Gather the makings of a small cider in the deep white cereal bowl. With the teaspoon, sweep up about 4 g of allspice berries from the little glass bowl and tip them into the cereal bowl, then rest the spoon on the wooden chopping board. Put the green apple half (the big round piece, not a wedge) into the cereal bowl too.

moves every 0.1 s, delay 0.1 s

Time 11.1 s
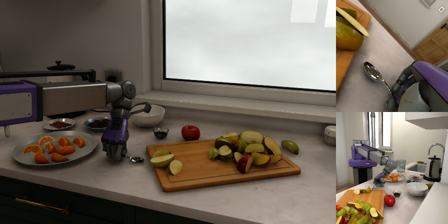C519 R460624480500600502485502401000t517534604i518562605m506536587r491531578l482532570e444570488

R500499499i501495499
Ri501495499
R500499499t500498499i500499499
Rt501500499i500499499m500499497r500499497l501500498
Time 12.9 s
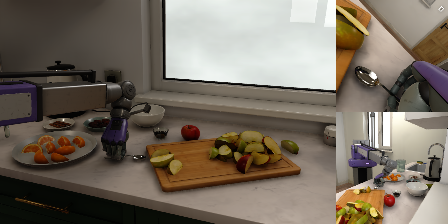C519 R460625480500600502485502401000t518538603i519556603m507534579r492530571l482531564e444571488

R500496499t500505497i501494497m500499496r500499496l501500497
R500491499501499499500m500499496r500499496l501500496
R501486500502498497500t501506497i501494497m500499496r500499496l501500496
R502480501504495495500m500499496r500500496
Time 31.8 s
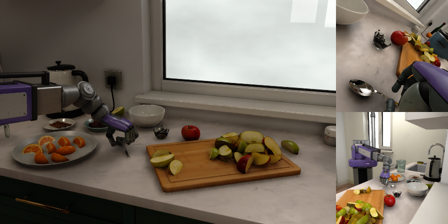C519 R461620496506600499599494514002t518533604i518563604m506536587r491532578l482532570e416568469

R501508500501488503500
R500509499501491502500
R500507499500494501500
R500504499500497501500
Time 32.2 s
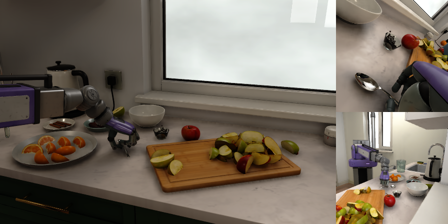C519 R461623497502600501596497529002t518533604i518563604m506536587r491532578l482532570e419569465

hold
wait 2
R499499499
R498500498
R497500498
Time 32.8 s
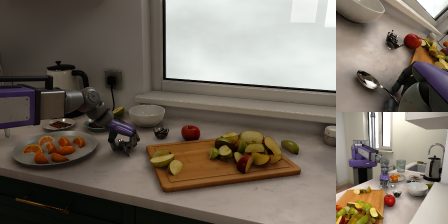C519 R461624497502600500595498531002t518533604i518563604m506536587r491532578l482532570e419570464

R498501498
hold
hold
Rt500502500i500498500
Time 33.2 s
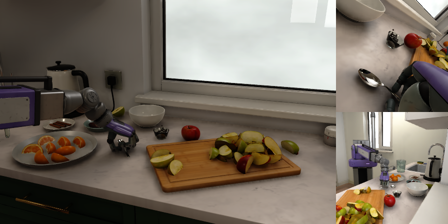C519 R460625496502600500595498531002t518533604i518563604m506536587r491532578l482532570e419571464

Rt500505500i501496500
Ri501496499
Ri501495499
Rt500502500i500495499
hold
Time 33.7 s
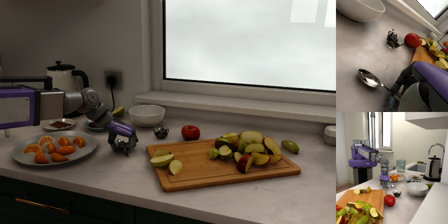C519 R460625496502600500595498531000t518538604i519558604m506536587r491532578l482532570e419571464

Rt500499499i500499499m500500499
R499500499t500500498m500499496r500499496l501500498
Rt500502498i500497498m501498496l501499497
Rm501498496r500499496l501499496
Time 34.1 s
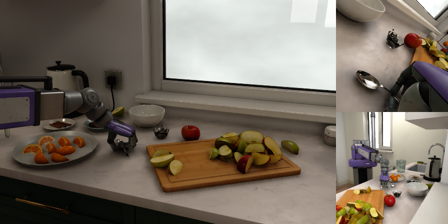C519 R460625496502600500595498531000t517537604i519556603m506536585r491531578l482532569e419571464

Rm500498496r500499496l501500497
R500500499i500498499m500499496r500499496
Rr500499496l501500499
hold
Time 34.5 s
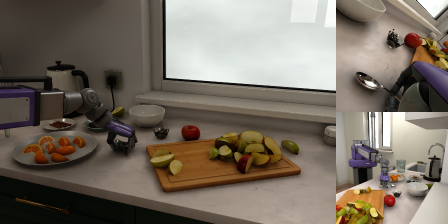C519 R460625496502600500595498531000t517538603i519556603m507534580r492530573l483531565e419571464

hold
R500500499
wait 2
R500499499i500499499
Rt500501500i500499500r500500499l501500500
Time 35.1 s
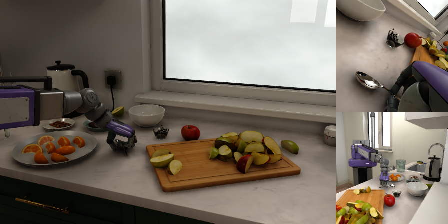C519 R460625496502600500595498531000t517538603i519556603m507534579r492530572l483531564e419571464

R500498499t500499500i500501500r500500501l500500501
R500498499500499500500r499500500l500500501
R499498498500494501500t500498500i500501500r500500499l500501500
R499498498500490501500t500498500i500501500r500500499l501500500
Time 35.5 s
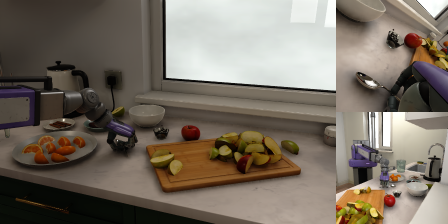C519 R460625496502600500595498531000t517538603i519557603m507534579r492530573l483531564e419571464

R499498498500491501500t500496501i499504501
Rt500496501
Rt500498500i499504501m500501503r500501502l500500502
Rr500501503l500500504
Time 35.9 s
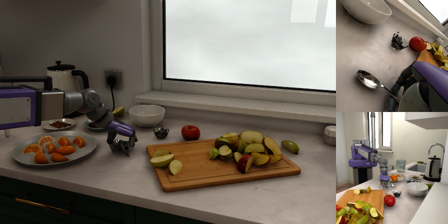C519 R460624496501600500591499540000t517534604i519560604m507534579r492530572l483531564e420570462

Rm500501503r500501503
R499500498501497500500m499501503r500501503
R498500498500491500500m499501503l500501502
R498500498500489500500m500501503l500501502
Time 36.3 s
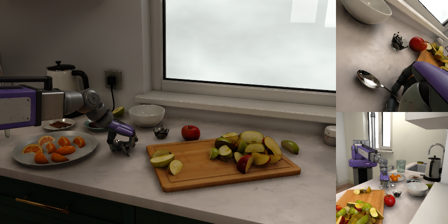C519 R460624496501600501591499541000t517533603i518562604m507535583r492531576l483531567e420570461

Rl500501502
Rm500501502l500501502
hold
Rt500503501i500497500l500501502
Rt500505500i501496499
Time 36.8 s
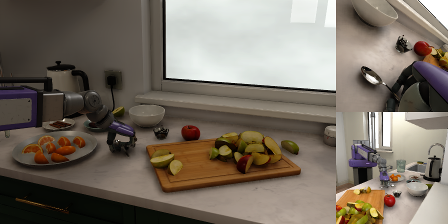C519 R459625496501600501587499550001t517533603i518562604m506536586r492531578l482532570e421570459

Rt500504500i501496499
Rt500503500i501496499
Ri500496499
Ri499500500
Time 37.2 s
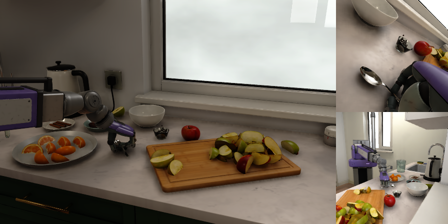C519 R459625496500600501587499550000t517538604i519557603m506537587r492532578l482532570e421570459

R500500499t500499498i500499499m500499499r500499499l500500499
Rm500498496r500499496l501499497
Rt501501499i501497499l501499496
R500500498m500498496r500499496l501499496
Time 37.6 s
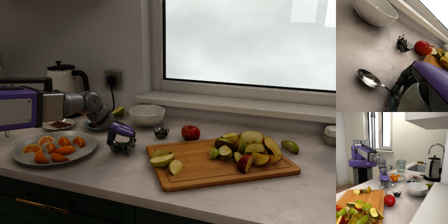C519 R459625496500600500587499550000t517537603i519556603m506535583r492531575l482531567e421570459

Ri500499500m500499496r500499496
R500500499t500502500i500498500r500499496l501500498
Ri500498499m500500497
hold
Rr500500498
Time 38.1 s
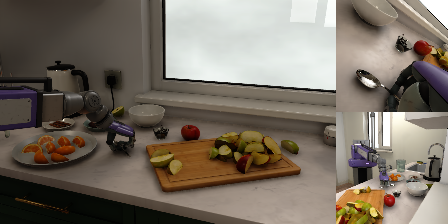C519 R459625496500600501587499550000t518538603i520556603m506534579r492530572l483531564e421570459

hold
hold
R500499499505500493500
R500498498510500487500
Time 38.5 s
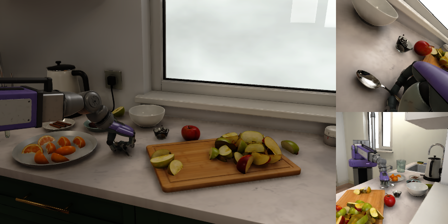C519 R460625496503600502587497550000t518538603i519556603m506534578r492530571l483531563e420571459

R498497498513500482500
R498497498512500483500
R498498499509500488500
R499500499505500493500
